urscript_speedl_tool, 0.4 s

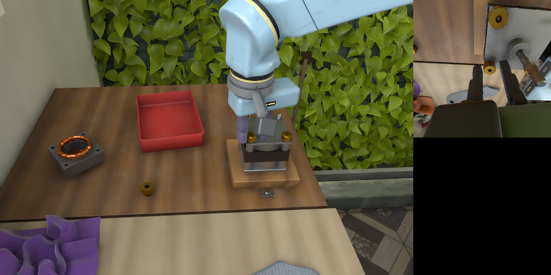R 67 356 445, 0 100 0, 94 0 34, 26. Camera 463, 0 63 77, 100 -1 0

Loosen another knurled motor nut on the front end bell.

speedl(in_tool([0.023, 0.009, 0.001, -0.01, -0.01, 2.21]), a=5)
rq_move(164)
